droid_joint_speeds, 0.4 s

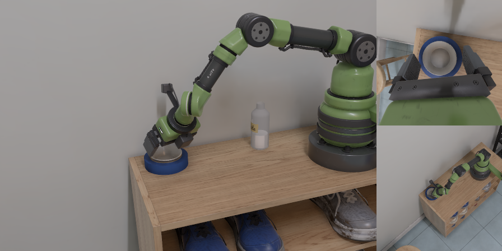R joints 2 70 73 126 -49 -44, 432 -122 683, 22 -63 -75, -94 -33 0, 93. Camera 624 791 1119, -24 -89 -39, -96 28 -5

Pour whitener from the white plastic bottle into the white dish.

[-0.37, -0.40, 1.02, -0.08, -0.17, 1.09, 0.08]
